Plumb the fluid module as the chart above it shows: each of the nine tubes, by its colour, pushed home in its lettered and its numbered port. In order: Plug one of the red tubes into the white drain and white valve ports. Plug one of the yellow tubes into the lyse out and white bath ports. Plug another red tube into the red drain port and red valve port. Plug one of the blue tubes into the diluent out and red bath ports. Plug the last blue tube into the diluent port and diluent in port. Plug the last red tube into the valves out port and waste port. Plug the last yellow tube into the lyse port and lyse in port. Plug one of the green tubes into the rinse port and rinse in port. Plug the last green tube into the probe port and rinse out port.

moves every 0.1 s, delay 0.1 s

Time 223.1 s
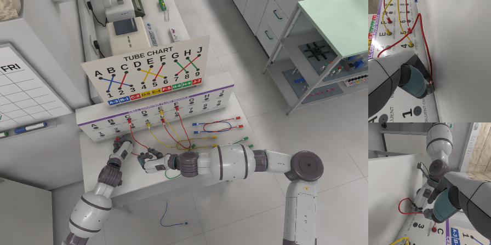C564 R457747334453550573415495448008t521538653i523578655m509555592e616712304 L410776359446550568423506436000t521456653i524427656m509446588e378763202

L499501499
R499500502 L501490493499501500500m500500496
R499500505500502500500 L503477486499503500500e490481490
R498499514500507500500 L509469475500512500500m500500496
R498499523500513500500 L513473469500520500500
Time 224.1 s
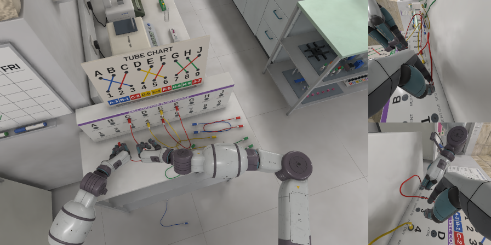C564 R456747347471551581405495469008t521538653i523578655m509555592e609719306 L417764347473550582406505467000t521456653i525428656m509445579e369749190

L497499516t501494498i500509497
L499500505t501495499i500507498
Lm500500501
Lm500501502
Lm500501503
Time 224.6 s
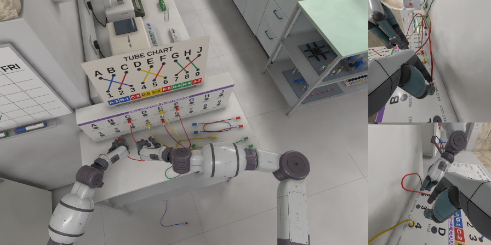C564 R456747349472550582404494471008t521538653i523578655m509555592e608720307 L415763354478550584404505472001t521457653i524428656m509444579e371750196

hold
hold
hold
L499500507502500501500
L497500513504500502500t502490497i502509497
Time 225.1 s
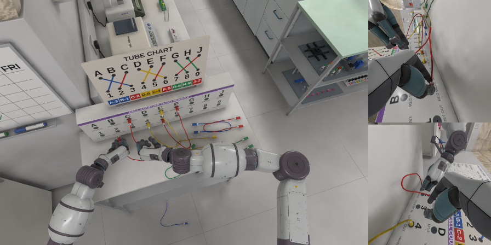C564 R456747349472550582404494471008t521538653i523578655m509555592e608720307 L415763354478550584404505472000t521457653i524428656m509445581e371750196

R500501501 L496501515i502510497m500500499
L495500512t502489497i502511497m500499498
L497499508
L498500506
L500500505m500500499
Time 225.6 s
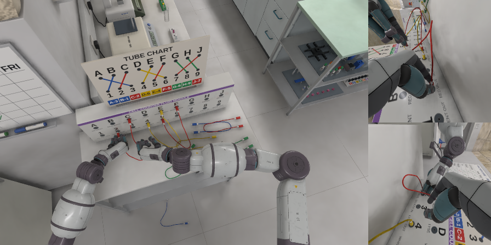C564 R456747349472550582404494471008t521538653i523578655m509555592e608720307 L414763360477547585404505472000t521457653i525429656m509444579e373752200

L501500504
L500500503t501488497i501512496
L498501503t502486496i502514495
Lt501484495i502516495
Lt502482494i503517494
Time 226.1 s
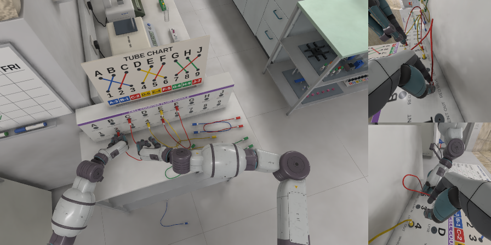C564 R456747349472550582404494471008t521538653i523578655m509555592e608720306 L414763361477547585404505472000t522457653i524429655m509444579e374752202

Lt502480493i503519493
Lt502478492i504521491
Li504521492
Lt502479493
hold
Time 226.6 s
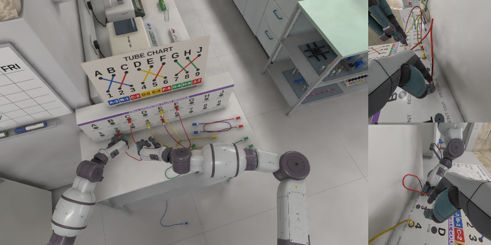C564 R456747349472550582404494471008t521538653i523578655m509555592e608720307 L414763361477547585404505472000t521456653i525429656m509444579e374752202

L499501503
L498501504
L498501505
L498502505
hold
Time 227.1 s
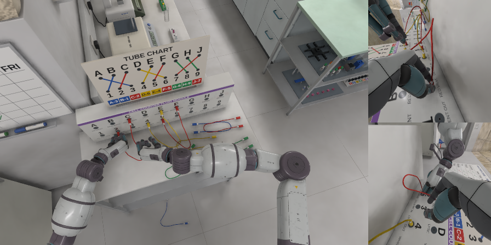C564 R456747349472550582404494471008t521538653i523578655m509555592e608720306 L414763361477547585404505472000t522456653i526429656m509444579e374753202

R500501501
hold
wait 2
L498502505
hold
L497501506
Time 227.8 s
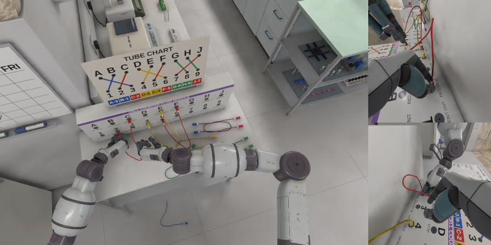C564 R456747349472550582404494471008t521538653i523578655m509555592e608720306 L413763362477547585404505472000t522456653i526429656m509444579e374753202

hold
L498502505
hold
hold
L499501503t502490497i501511496
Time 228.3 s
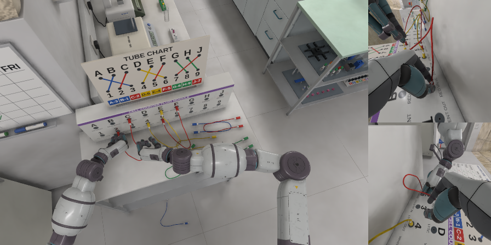C564 R456747349472550582404494471008t521538653i523578655m509555592e608720306 L413763362477547585404505472000t522456653i526429656m509444579e374753202

L499500502t500501500i500501500
L499500502i500499500
L500501500501500500500
L501503496504500501500t500501500i500499500
L502504492508500502500
